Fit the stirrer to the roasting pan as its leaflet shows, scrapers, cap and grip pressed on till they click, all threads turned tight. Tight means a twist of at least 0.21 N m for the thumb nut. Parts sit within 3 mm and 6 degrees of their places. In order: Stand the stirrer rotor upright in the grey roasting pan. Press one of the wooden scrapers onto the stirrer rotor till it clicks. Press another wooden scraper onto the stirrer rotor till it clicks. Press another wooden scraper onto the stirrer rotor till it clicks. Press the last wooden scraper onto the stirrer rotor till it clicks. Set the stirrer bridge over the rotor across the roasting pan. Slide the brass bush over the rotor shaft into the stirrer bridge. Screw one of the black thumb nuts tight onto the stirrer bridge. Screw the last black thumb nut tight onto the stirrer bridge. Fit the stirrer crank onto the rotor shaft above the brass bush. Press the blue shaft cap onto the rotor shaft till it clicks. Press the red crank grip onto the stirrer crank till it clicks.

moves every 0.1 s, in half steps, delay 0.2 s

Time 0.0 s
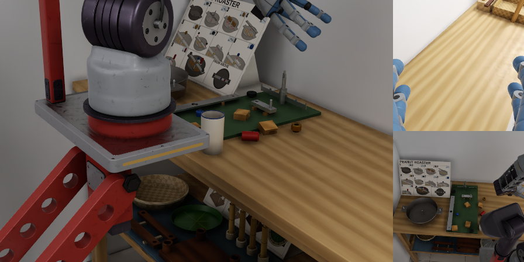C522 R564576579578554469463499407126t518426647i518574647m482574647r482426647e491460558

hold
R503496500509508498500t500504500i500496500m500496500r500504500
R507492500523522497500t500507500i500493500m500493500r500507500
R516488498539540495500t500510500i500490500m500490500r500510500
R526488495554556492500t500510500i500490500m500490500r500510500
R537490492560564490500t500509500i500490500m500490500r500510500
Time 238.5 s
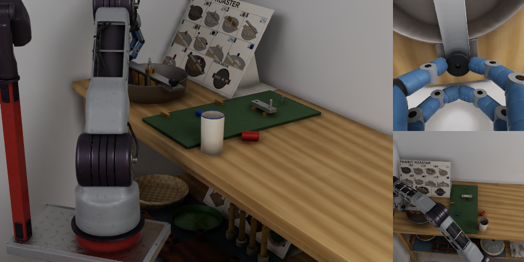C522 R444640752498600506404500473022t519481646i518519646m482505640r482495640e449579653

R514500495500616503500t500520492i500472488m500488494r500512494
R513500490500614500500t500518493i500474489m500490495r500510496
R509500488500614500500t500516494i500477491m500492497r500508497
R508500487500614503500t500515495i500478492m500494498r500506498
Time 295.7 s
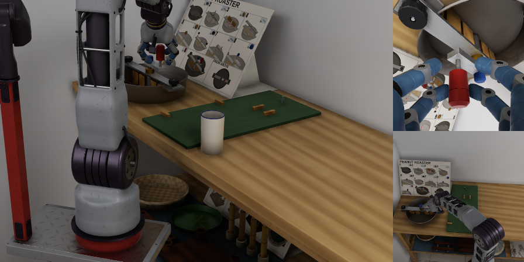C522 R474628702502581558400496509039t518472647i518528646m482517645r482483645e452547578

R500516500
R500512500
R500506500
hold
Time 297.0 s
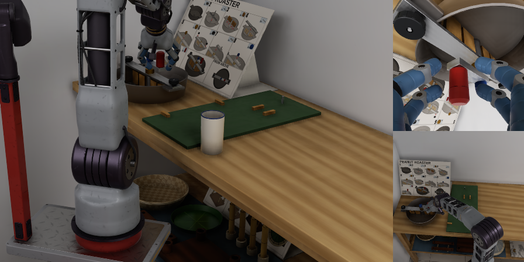C522 R474632703502581558400496508039t518472647i518528646m482531645r482470645e452547580

Rm500498501r500502501
hold
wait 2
R500490500t500496500i500504500m500503500r500496500
R500478500t500493500i500507500m500507500r500493500
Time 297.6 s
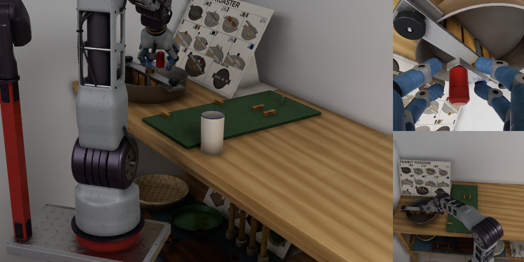C522 R474632703502581558400496508039t518472647i518528646m482528647r482472647e452547580

R499464498t500490500i500510500m500510500r500490500
R500456500498500501500t500491500i500509500m500510500r500491500
R500454500499500506500
R503462500498500511500m500503500
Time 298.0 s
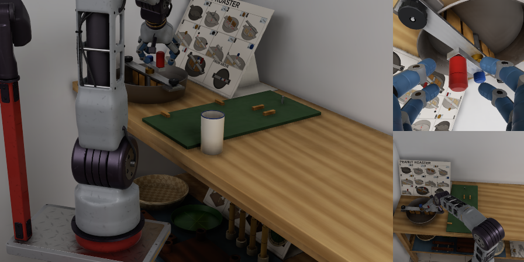C522 R474626702502581558400496508055t518464647i518535646m482535647r482465647e452547578

R511478502496496531500i500502500
R518498504494494552500r500499500
R524510509493492570500
R530516513493490583500
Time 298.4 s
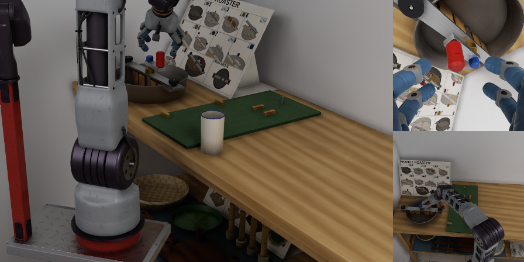C522 R476619703482581555404474507063t518460647i518540646m482540647r482461647e453547582

R535524516492490592500
R536530515491490594500
R531538511492490589500
R524544509495490579500
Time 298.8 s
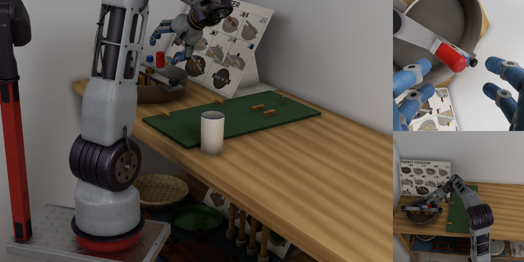C522 R481623705432555548440420505064t518460647i518540646m482540647r482460647e472552604

R516544508494492562500
R508540504495494544500
R503524500498498524500
hold
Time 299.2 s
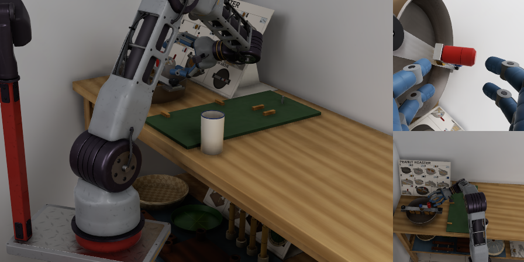C522 R485630707411519542482402506064t518460647i518540646m482540647r482460647e490564620

hold
hold
hold
R488500507498498501500
R477500513
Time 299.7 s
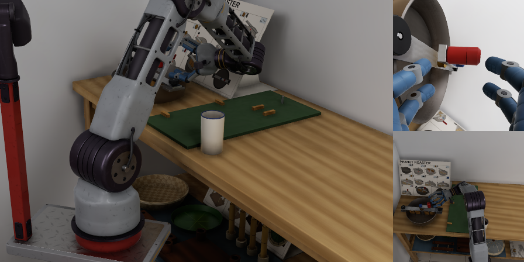C522 R485631707411516542486401507064t518460647i518540646m482540647r482460647e491565622

R474502512
R477502510
R482504509
R485502506
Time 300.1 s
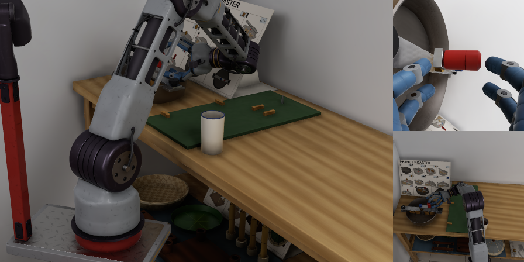C522 R480631709410516541486401507064t518460647i518540646m482540647r482460647e489565623

R489502506
R494500502
hold
R500500500
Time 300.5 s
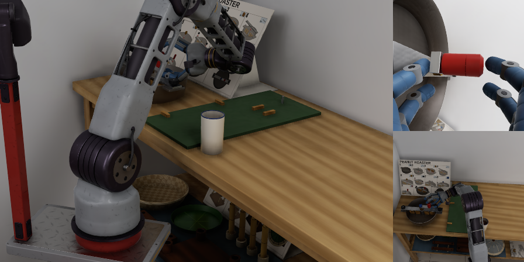C522 R477632710410516541486401507064t518460647i518540646m482540647r482460647e488565624

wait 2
Rt500502500i500498500m500498500r500502500
R501498502502500499500t500505500i500495500m500495500r500505500
Rt500509500i500491500r500509500
R500498500t500505500i500495500m500495500r500505500
R498498501t500499500i500501500m500495500r500505500
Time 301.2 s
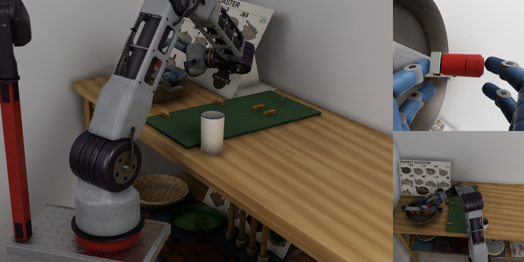C522 R477632711410516542486401507060t518462647i518539646m482538647r482462647e488565623

R498496501m500495500r500504500
Rt500506499i500494499m500495499r500506499
Rt500518496i500477495m500480494r500521494
Rt500530491i500460486m500465486r500536485
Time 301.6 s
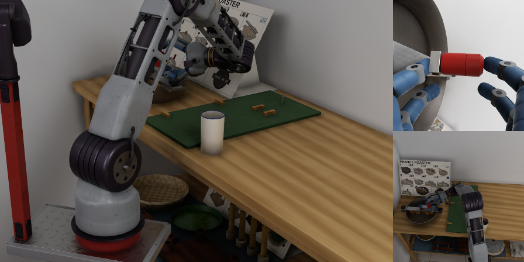C522 R477631711410516542485401506058t518463647i518537647m482532647r482469647e487565623

Rt500536486i500451478m500459479r500540478
Rt500531489i500457483m500479490r500520490
R500500500t500532489i500456482m500488495r500512495
Rt500533487i500453479m500486493r500513493
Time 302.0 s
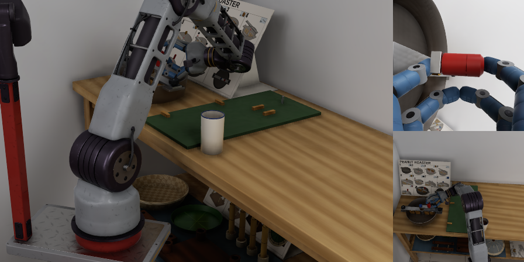C522 R477631711410516542486401506051t518467646i518534646m482506638r482496637e487565623

Rt500534487m500486492r500514492
Rr500513492
Rt500533488i500454479m500487492r500512492
Ri500454480m500488493
Rm500489493r500511493
hold
Ri500454479r500510493
Ri500453479m500489493
Rt501534487i500452478m500489492r500510492
hold
Rm500490493
Ri500451477m500491494r500510494
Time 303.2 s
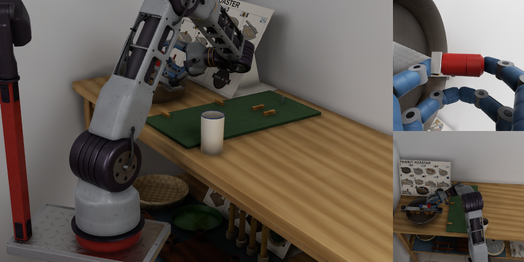C522 R477631711410516542486401506050t518467646i518534646m482506637r482495636e487565623

Rr500509494
Rm500491494
Rm500492494r500508494
hold
Rm500492495r500507495
hold
Rr500507496
Rm500493496
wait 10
Rt499534487
hold
hold
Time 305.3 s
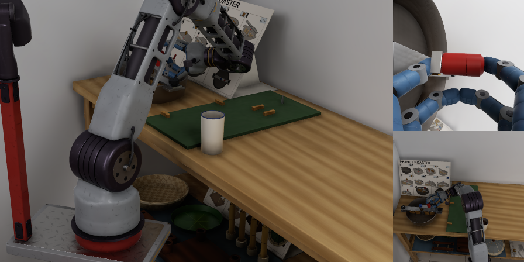C522 R477631711410516542486401506050t519467646i518534646m482506635r482495634e487565623

hold
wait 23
Rt501534487
hold
hold
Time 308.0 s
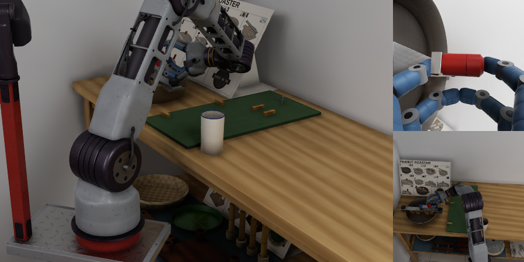C522 R477631711410516542486401506050t518467646i518534646m482506635r482495634e487565623

hold
hold
hold
hold
hold
hold
hold
hold
hold
hold
hold
hold
Ri500451476
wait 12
Rt499533488i500453478r500507496
Rt500516496i500475493m500501498r500499498
Rt501500500i500500501m500508500r500492500
Rt501500500i500501500r500492500
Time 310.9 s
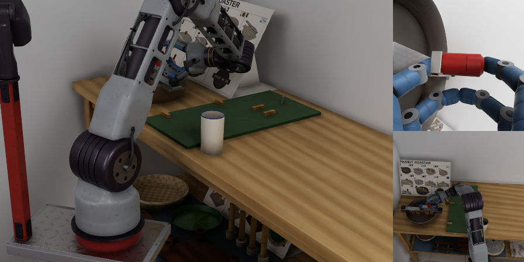C522 R477631711410516542486401506051t518467646i518534646m482506635r482495634e487565623

Rt500499500r500495501
Rm500502501
Rt500499500i500501500m500502503r500498503
Rt500495500i500505500m500509505r500491506
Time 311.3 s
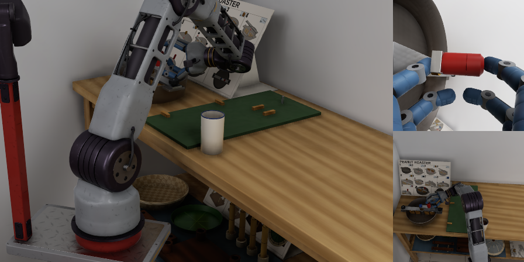C522 R477631711410516542486401506056t519464646i518536646m482514635r482488634e487565623

Rt500491500i500509500m500520508r500479509
Rt499491500i500506500m500522508r500477508
Rt499496500i500502500m500517505r500482505
Rt500501500i500498500m500510503r500490503
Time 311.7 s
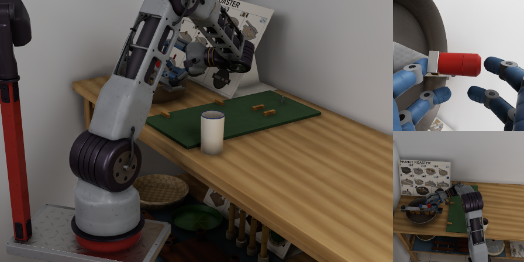C522 R477631711410516542486401506068t519458646i518542646m482527642r482474642e487565623

Rt500504500i500497500r500495501
Rt500504500r500497501
R503502500t500503500
R508502497
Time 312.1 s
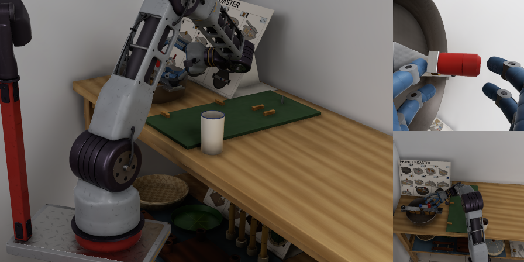C522 R477631711410516542486401506069t518457646i518542646m482540646r482461646e487565623

R511500494r500501500
R517498492r500501500
R521498491
R525498486
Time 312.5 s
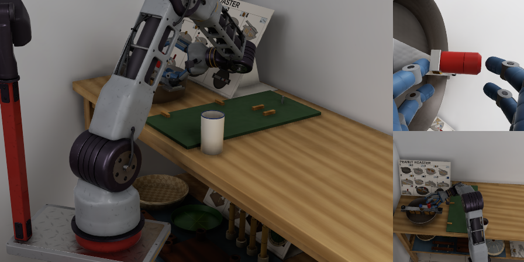C522 R479631710410516542485401506065t518460646i518540646m482540647r482460647e489565623

R530500480
R528486481499500498500
R516462491498500497500
R510430493494500489500
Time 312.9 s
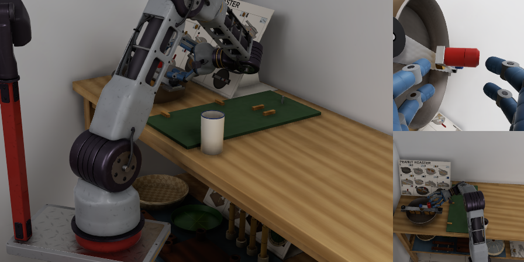C522 R485631707411516542485401507065t518460646i518540646m482540647r482460647e491565621

R515406486491500479500
R523398475487500470500
R530410470483500465500
R530434470483500465500
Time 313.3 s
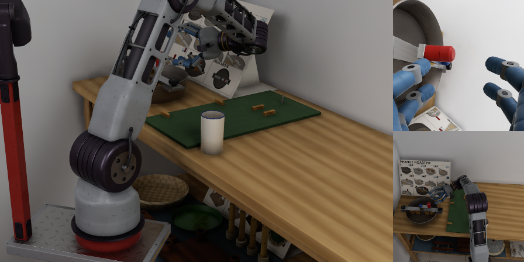C522 R488614704413528540474404512065t518460646i518540646m482540647r482460647e484558612

R525462476485500466500
R516482485489500478500
R506492495496500491500
hold
